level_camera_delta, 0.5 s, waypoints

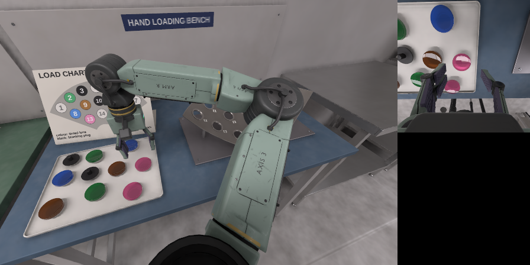R -197 377 338, 0 100 0, 96 0 29, 74. Base. Head 0 42. Camera 1335, 0 67 74, 100 0 0

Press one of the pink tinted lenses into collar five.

R494572499500500500500 B500500500
